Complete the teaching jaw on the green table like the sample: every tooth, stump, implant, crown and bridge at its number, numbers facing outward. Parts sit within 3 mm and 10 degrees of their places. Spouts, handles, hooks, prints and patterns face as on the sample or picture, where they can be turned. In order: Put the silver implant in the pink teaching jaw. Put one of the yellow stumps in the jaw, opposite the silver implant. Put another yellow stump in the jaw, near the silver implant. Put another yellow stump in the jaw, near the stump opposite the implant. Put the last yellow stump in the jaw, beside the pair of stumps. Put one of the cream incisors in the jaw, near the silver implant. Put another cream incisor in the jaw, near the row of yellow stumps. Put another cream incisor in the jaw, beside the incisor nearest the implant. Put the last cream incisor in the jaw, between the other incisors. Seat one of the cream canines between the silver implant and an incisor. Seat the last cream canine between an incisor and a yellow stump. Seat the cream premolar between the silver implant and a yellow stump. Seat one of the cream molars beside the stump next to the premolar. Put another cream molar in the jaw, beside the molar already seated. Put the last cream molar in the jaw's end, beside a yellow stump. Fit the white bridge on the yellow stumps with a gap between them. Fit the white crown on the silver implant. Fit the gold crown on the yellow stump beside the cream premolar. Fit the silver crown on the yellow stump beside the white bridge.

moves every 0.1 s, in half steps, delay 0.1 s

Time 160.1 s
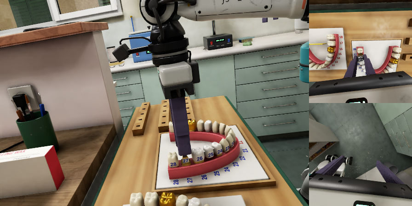C518 R654515567500600500573500568128e723465541 L505557348500600500496500600025e575497324

L500514500
L500514500
L500522500
L500530500
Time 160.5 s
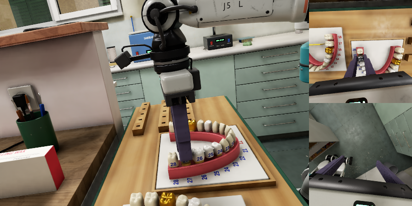C518 R654515567500600500573500568128e723465541 L505560348500600500497500600025e576497324

L500526500
hold
hold
hold
L500506500
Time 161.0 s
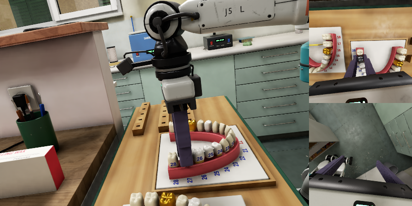C518 R655515567500600500573500568128e723465541 L505563348499600500497500600025e576497324

L500502500500500498510e500506498
L500500500500500500509e500508500
hold
hold
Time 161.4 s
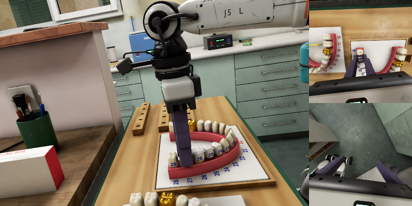C518 R654515567500600500573500568128e723465541 L505563348500600500497500600025e576498324

hold
hold
L500498500
L500488500
L502474500
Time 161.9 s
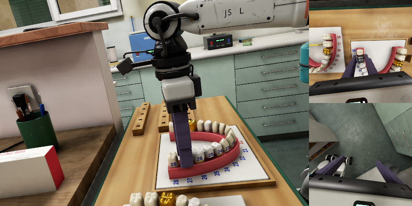C518 R654515567500600500573500568128e723465541 L505562348500600500497500600034e576498324

L514446500
L528422500500500498540
L554412501500500500540e542466489
L574416501500500500540e566434487
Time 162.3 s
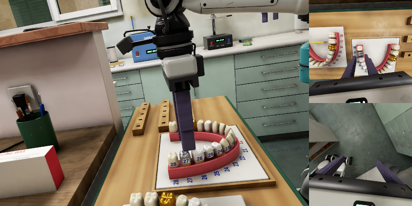C518 R654515567500600500573500568128e723465541 L508551348500600500497500600034e578496323

L570436501500500498540e560438493
L550460503500500498535e542466497
L524482502
L508496500
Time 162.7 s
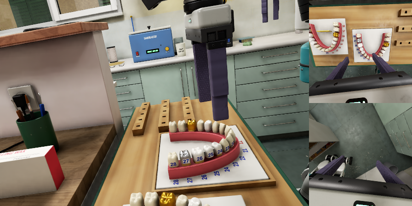C518 R654515567500600500573500568128e723465541 L522537348499600499497500600100e590485321

hold
hold
hold
hold
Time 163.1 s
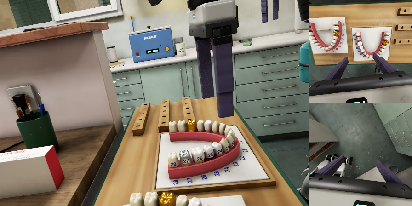C518 R654515567500600500573500568128e723465541 L523536348500600500497500600100e591485321

hold
hold
hold
hold
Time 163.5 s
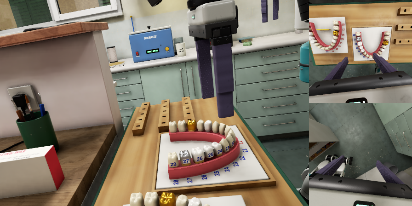C518 R654515567500600500573500568128e723465541 L523536348500600500497500600100e591485321

done
